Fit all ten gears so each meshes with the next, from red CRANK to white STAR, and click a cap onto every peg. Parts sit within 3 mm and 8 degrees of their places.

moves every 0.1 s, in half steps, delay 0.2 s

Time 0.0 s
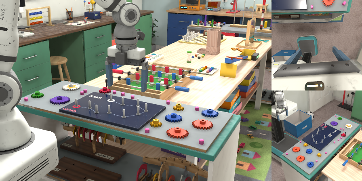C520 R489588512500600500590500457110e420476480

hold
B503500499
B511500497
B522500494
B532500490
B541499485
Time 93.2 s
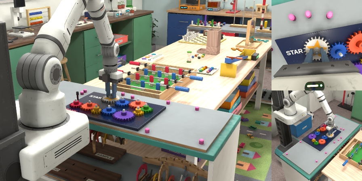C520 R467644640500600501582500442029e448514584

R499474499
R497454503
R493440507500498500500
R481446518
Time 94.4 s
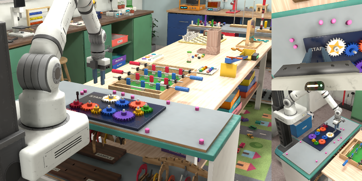C520 R449632659500600500585500447033e436515588

R432538570501496501500
R449548551
R472546528
R489534509
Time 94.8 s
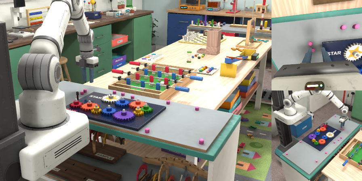C520 R434636675500600500587500450033e428528597

R499518501
hold
R500500500
hold
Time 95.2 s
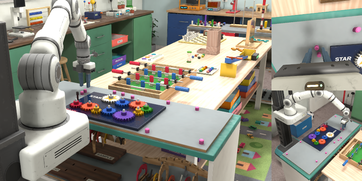C520 R430644678500600500587500451033e426535600

hold
R500512500
R501524499
R501534499
R500530500
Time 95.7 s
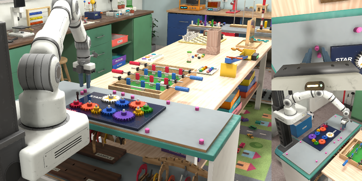C520 R430646678500600501587500451033e426536601

R500518500
R499506499
hold
hold
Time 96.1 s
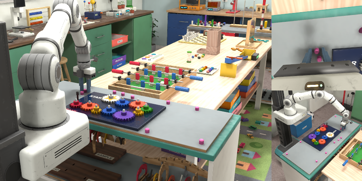C520 R430650679500600501587500451033e427539602

hold
R500500500500500500467
hold
hold
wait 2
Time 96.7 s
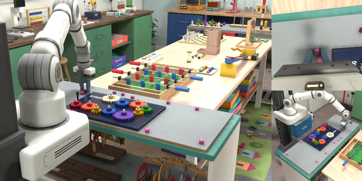C520 R430650678500600501587500451019e427539602

hold
R500490500
R500474500
R500446497
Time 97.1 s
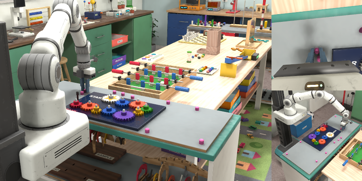C520 R430650678500600501587500451017e427539602

R500416492
R500396482
R501392466
R500408443
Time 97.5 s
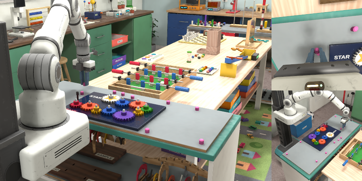C520 R430638677500600501587501451017e426532599

R498434415
R497462395
R498484385
R498496383
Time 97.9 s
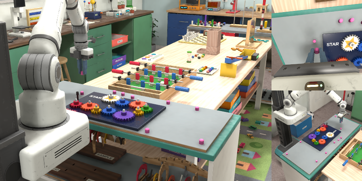C520 R430622664500600501587501451017e426514588

R499500381
R498498383
R498498388
R499502405
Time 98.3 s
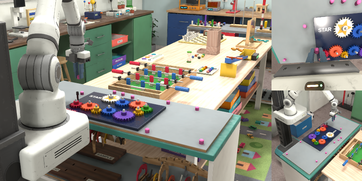C520 R429621641500600501587501451017e425500575

R500508431
R499528456
R499558477
R499572489
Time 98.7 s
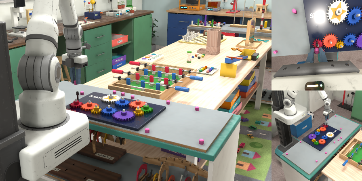C520 R428622623500600501587501451017e425492565

R500564494
R500540497
R499518499
R500506500
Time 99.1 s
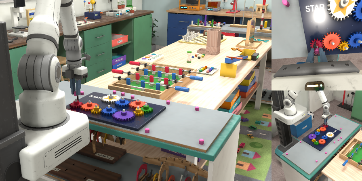C520 R428635621500600500587500451017e425497571

hold
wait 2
R499504501
R499510501
R500518500
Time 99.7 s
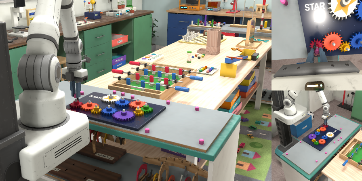C520 R428636621500600501587500451017e425498573

R500522500
R500526500
R500528500
R500526500
